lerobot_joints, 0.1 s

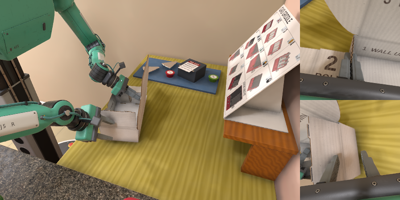R joints 70 59 -108 120 37 -28 84, 502 -164 100, 41 53 -74, 18 -84 -51, 46. L joints 10 25 -55 115 -28 -78 72, 510 120 47, 80 13 -58, 18 -98 1, 2. Torso joints 812. Base. Camera 771 -601 617, -21 76 -61, 96 27 0
{"right_j1.pos": 70.5, "right_j2.pos": 58.6, "right_j3.pos": -108.0, "right_j4.pos": 120.4, "right_j5.pos": 36.8, "right_j6.pos": -27.9, "right_j7.pos": 83.7, "right_grip.pos": 42, "left_j1.pos": 10.5, "left_j2.pos": 25.4, "left_j3.pos": -55.3, "left_j4.pos": 114.7, "left_j5.pos": -27.7, "left_j6.pos": -78.5, "left_j7.pos": 71.7, "left_grip.pos": 2, "t1.pos": 811.9, "forward.pos": 0.0, "left.pos": 0.0, "turn_left.pos": 0.0}

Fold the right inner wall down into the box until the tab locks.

{"right_j1.pos": 69.5, "right_j2.pos": 54.7, "right_j3.pos": -106.6, "right_j4.pos": 118.8, "right_j5.pos": 37.4, "right_j6.pos": -30.2, "right_j7.pos": 85.8, "right_grip.pos": 42, "left_j1.pos": 10.1, "left_j2.pos": 25.5, "left_j3.pos": -55.9, "left_j4.pos": 113.9, "left_j5.pos": -29.5, "left_j6.pos": -77.5, "left_j7.pos": 72.7, "left_grip.pos": 0, "t1.pos": 811.4, "forward.pos": -0.1, "left.pos": 0.1, "turn_left.pos": 0.0}
